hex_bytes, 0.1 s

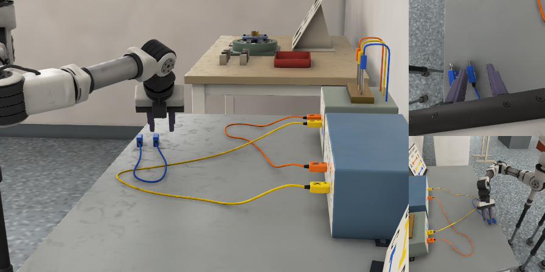R -110 402 1474, -2 83 56, 100 1 1, 36. Camera 452, 0 28 96, 100 2 0

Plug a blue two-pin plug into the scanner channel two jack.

7F4801817800800800AEF
